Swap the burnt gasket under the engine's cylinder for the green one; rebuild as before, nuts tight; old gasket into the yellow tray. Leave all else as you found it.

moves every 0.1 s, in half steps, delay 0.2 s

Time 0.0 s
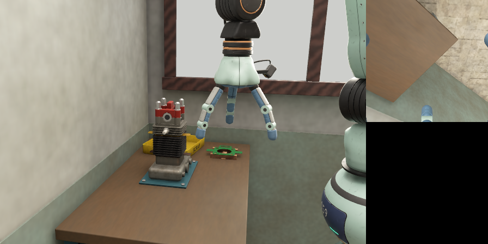C515 R527546419500600499499499400142t500418647i571541647m429541647e598446452

hold
R500496500
R500486500e501486499
R500472500e501472499
R500462500e501462499
R500452500e504460499
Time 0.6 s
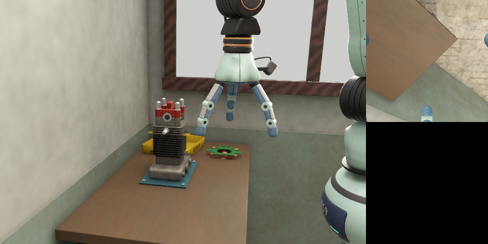C515 R527544419499600499499499400142t500418647i571541647m429541647e599445452

R499448499e506460500
R497456500e503462500
R499464501e500462500
R500462500e500460500
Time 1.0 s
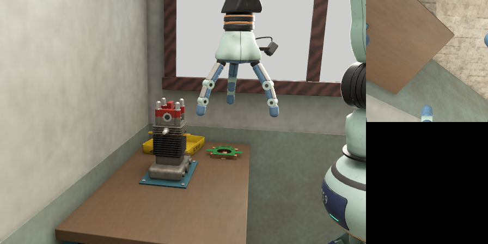C515 R526532419499600499499499400142t500418647i571541647m429541647e599434452

R500460500e500460500
R500460500e500460500
R499462501e500460500
R499460501e500458500
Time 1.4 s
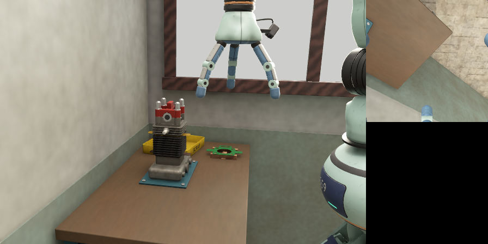C515 R526523419499600499499499400142t500418647i571541647m429541647e600425452

R499462499e499456499
R499460499e499454499
R500464500500500500500e499454499
R501474501e495454497
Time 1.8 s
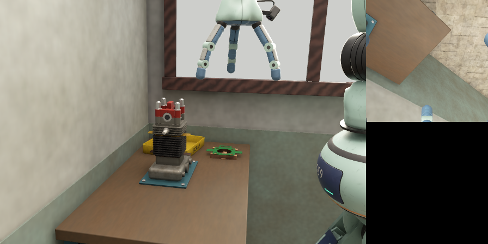C515 R526514419499600499499499400142t500418647i571541647m429541647e599416451

R503488500e493466495
R501498499
hold
hold
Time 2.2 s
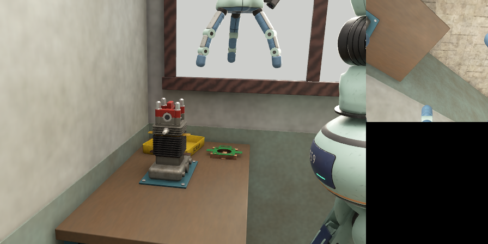C515 R526511419500600499499499400142t500418647i571541647m429541647e598409451

hold
hold
B497501500
B486503500
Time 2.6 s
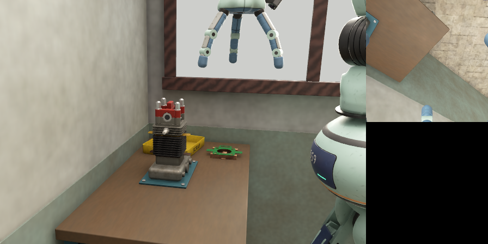C515 R527511419499600499499499400142t500418647i571541647m429541647e598409451

B470505500
B456508500
B450509500
B454509500
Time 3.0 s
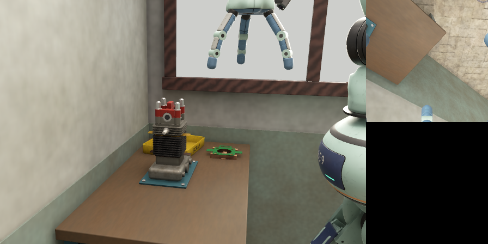C515 R537511417500600499499499400142t500418647i571541647m429541647e610409448

B463507500
B478504500
hold
hold
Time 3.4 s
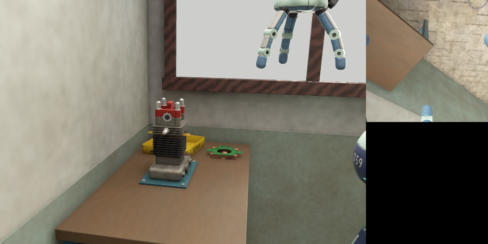C515 R555511413499600499499499400142t500418647i571541647m429541647e627409445

hold
hold
hold
hold
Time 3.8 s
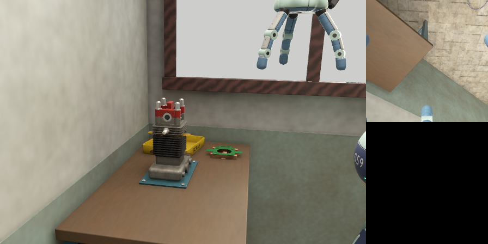C515 R554511414500600499499499400142t500418647i571541647m429541647e626409445

hold
hold
R500500500
hold
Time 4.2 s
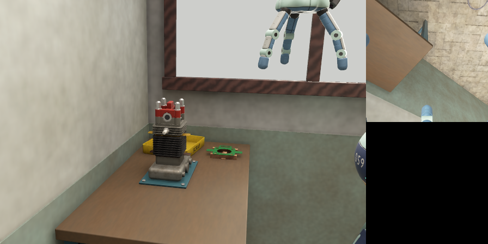C515 R554511414499600499499499400142t500418647i571541647m429541647e626409445

R498502507500502500500t500509500i492495500m508495500
R490506522501510499500t500512500i490494500m510494500
R482510543501516499500t500511500i490495500m510495500
R475514560501522499500t500508499i491495499m509495499
